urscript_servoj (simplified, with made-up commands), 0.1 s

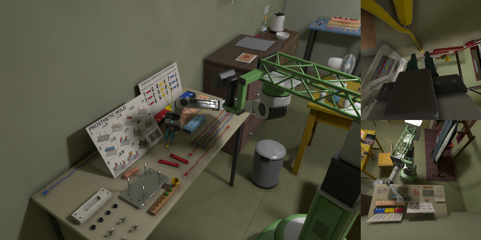R joints 25 60 -78 97 101 -73 124, 772 314 38, -37 67 -65, -87 -49 -1, 22. Torso joints 362. Base. Camera -275 1103 1086, 63 -53 -57, -65 -76 -1
servoj([0.4347, 1.0482, -1.3675, 1.6904, 1.7618, -1.2802, 2.1702])
rq_move(194)
set_torso([0.362])
set_base([0.000, 0.000, 0.0000])

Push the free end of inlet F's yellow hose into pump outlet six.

servoj([0.4218, 1.0213, -1.3883, 1.6965, 1.7227, -1.2486, 2.1842])
set_base([0.000, 0.000, -0.0004])
